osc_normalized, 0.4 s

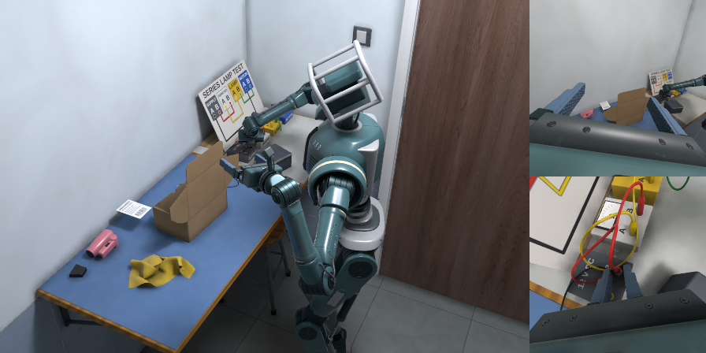R 431 -519 65, 10 -58 -81, -98 -18 0, 21. L 329 337 550, 68 -73 -7, -72 -65 -25, 110. Base. Camera 96 1679 1460, 10 -81 -58, -99 -12 0

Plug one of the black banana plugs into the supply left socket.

[-0.003, 0.008, 0.018, 0.000, 0.000, 0.000, 0.50, 0.000, 0.000, 0.000, 0.000, 0.000, 0.000, -1.00, 0.000, 0.000, 0.000]
